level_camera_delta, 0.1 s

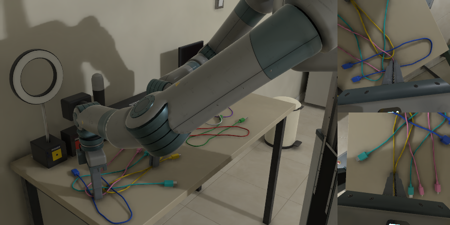R -53 651 1026, -8 99 -10, -77 0 64, 6. L -217 650 849, 0 100 1, 39 1 -92, 3. Base. Camera 1425, 0 41 91, 100 0 0

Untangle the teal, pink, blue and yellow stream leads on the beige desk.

R500500500501500499500 L485494471500492500515 B500500500
